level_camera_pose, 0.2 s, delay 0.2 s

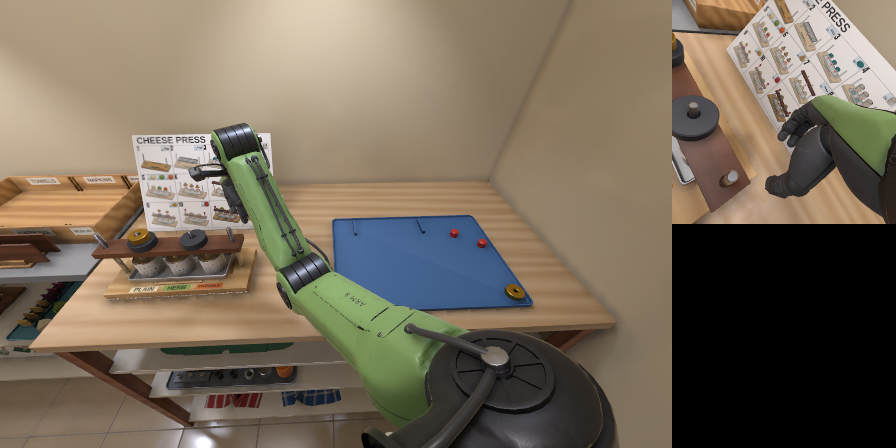R -244 404 504, 5 99 -11, -55 12 83, 50, tips 15 14 124, 24 79 126, 6 79 125, -10 40 66. Base. Head -38 41. Camera 1431, 0 66 75, 100 0 0
R439601376505599489445512583050t500500500i500500500m500500500r500500500 B500500500 E500500

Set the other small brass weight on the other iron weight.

R467608384502599488480512597050m500501500r500501499 E501500
